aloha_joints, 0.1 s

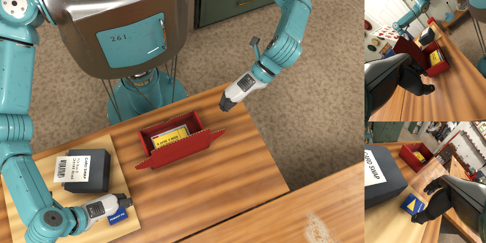R joints 65 32 -41 63 87 -91 -75, 561 -229 70, 0 -1 -100, -7 100 -1, 74, tips 15 1 125, 21 90 125, 4 90 125. L joints 44 61 -34 122 92 -69 -30, 413 201 131, 2 -9 -100, -26 96 -9, 18, tips 15 -24 124, 15 -70 125, 6 -44 74. Torso joints 269. Base. Camera 705 -64 930, -34 13 -93, 37 93 -1
[0.763, 1.064, -0.589, 2.121, 1.611, -1.199, -0.530, 0.19, 0.015, -0.024, 0.124, 0.015, -0.070, 0.125, 0.006, -0.044, 0.074, 1.134, 0.557, -0.719, 1.108, 1.517, -1.588, -1.310, 0.77, 0.015, 0.001, 0.125, 0.021, 0.090, 0.125, 0.004, 0.090, 0.125, 0.269, 0.000, 0.000, 0.000]

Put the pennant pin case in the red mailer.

[0.763, 1.064, -0.589, 2.121, 1.611, -1.199, -0.530, 0.19, 0.015, -0.024, 0.124, 0.015, -0.070, 0.125, 0.006, -0.044, 0.075, 1.121, 0.549, -0.721, 1.089, 1.509, -1.572, -1.332, 0.75, 0.015, 0.002, 0.125, 0.021, 0.090, 0.125, 0.004, 0.090, 0.125, 0.269, 0.000, 0.000, 0.000]
